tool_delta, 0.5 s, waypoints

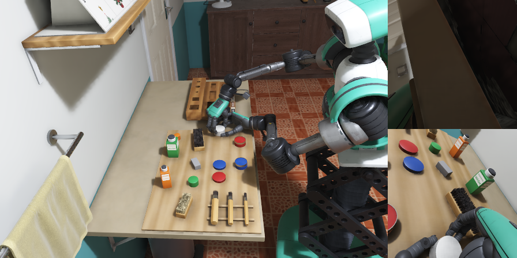R 48 819 1145, 1 100 0, -79 1 -61, 44, tips 16 13 125, 24 71 125, 6 72 126, -9 40 60, -20 39 54. L 59 835 1147, -92 25 -31, 34 8 -94, 49, tips 16 -21 125, 21 -80 126, 4 -90 125, -12 -91 122, -26 -93 108. Base. Camera 857, -5 58 81, 100 8 0

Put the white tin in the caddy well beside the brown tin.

R499499489499500500485t500527495i499486497m500486495r499502496l500501498 L500501501500500499485t502486497i500513498m500500500r500500500l499501501 B500500500
